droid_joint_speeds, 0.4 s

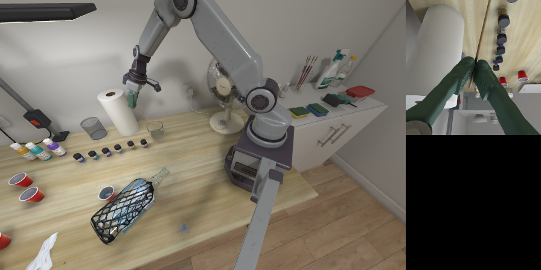R joints -1 45 86 -146 -31 -52, 557 74 214, 37 29 -88, -47 88 9, 0. Camera 38 388 548, 32 -62 -71, -89 -46 0

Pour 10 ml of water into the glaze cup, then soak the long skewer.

[0.03, 0.21, 0.26, 0.69, 0.35, -0.78, 1.00]
